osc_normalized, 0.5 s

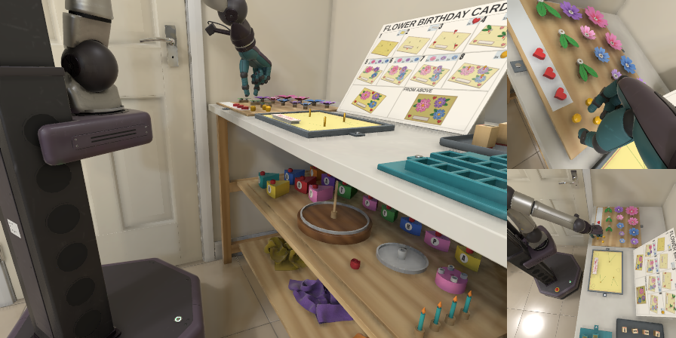R 433 -208 849, 0 4 -100, 100 -6 0, 16, tips 15 25 124, 15 69 126, 7 43 73, -10 40 66, -22 39 59. Base. Camera -350 -697 901, 81 50 -31, 52 -85 0

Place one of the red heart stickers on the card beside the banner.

[0.236, 0.261, -0.148, -0.045, -0.012, 0.264, 0.65, 0.000, 0.000, 0.000, 0.000, 0.000, 0.000, 0.000, 0.000, 0.000, 0.000, 0.000, 0.000, 0.000, 0.000, 0.000, 0.000, 0.000, 0.000]
